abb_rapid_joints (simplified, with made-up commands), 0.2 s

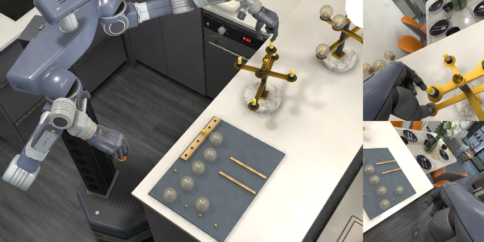R joints 91 90 -36 107 101 -105 12, 342 -372 411, 0 0 -100, 99 15 0, 24, tips 15 20 125, 15 74 126, 6 44 75, -10 40 66, -21 40 59. L joints 41 85 -52 56 58 -79 7, 676 351 304, 2 -2 -100, -100 -1 -2, 16, tips 15 -25 125, 15 -68 126, 6 -44 74, -10 -40 66, -22 -40 59. Torso joints 702. Base. Camera 863 -1020 1614, -24 55 -80, 95 31 -8
T_ROB_R: MoveAbsJ [90.6,90.1,-35.6,107.3,100.8,-105.2,12.3], v10, fine, tool0;
T_ROB_R: g_MoveTo 23.8;
T_ROB_R: Set_thumb [15.1,19.9,124.6];
T_ROB_R: Set_index [15.3,74.0,125.6];
T_ROB_R: Set_middle [6.4,43.6,74.5];
T_ROB_R: Set_ring [-9.8,40.3,65.9];
T_ROB_R: Set_little [-21.0,39.5,59.1];
T_ROB_L: MoveAbsJ [40.7,84.5,-52.3,55.8,58.4,-78.6,6.8], v10, fine, tool0;
T_ROB_L: g_MoveTo 15.7;
T_ROB_L: Set_thumb [15.2,-25.2,124.6];
T_ROB_L: Set_index [15.4,-68.2,125.6];
T_ROB_L: Set_middle [6.3,-43.6,73.8];
T_ROB_L: Set_ring [-10.1,-40.3,65.8];
T_ROB_L: Set_little [-21.8,-39.5,59.4];
Set_torso [701.9];
Set_base [0.0,0.0,0.0];

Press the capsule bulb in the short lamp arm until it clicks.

T_ROB_R: Set_thumb [15.8,20.5,124.4];
T_ROB_R: Set_index [14.4,74.0,125.5];
T_ROB_R: Set_middle [6.3,43.5,74.6];
T_ROB_R: Set_ring [-9.9,39.7,65.8];
T_ROB_R: Set_little [-20.7,39.5,59.2];
T_ROB_L: MoveAbsJ [40.6,84.6,-52.3,55.7,58.4,-78.6,6.7], v10, fine, tool0;
T_ROB_L: Set_thumb [15.6,-25.0,124.6];
T_ROB_L: Set_index [15.3,-67.9,125.5];
T_ROB_L: Set_middle [6.3,-43.2,74.0];
T_ROB_L: Set_ring [-10.1,-40.2,65.8];
T_ROB_L: Set_little [-21.5,-39.6,58.6];
Set_base [-0.1,0.1,0.0];
